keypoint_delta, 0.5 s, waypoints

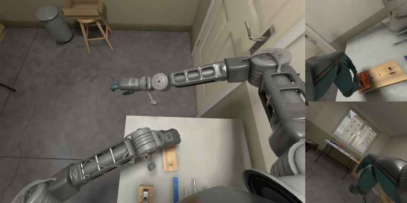R -160 610 288, -57 82 7, -82 -57 9, 24, tips 15 20 124, 15 74 125, 7 43 74, -10 40 66. L 76 669 59, 0 100 1, -96 0 -28, 0, tips 18 -35 106, 19 -55 108, 7 -44 63, -10 -42 56. Base. Camera 729, 0 93 36, 100 0 0

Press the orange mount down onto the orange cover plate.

R500500500496498500503503499t500500500i500500500m500500500r500500500 L500473500t500495498i501504498m500500499r500501500 B500500500
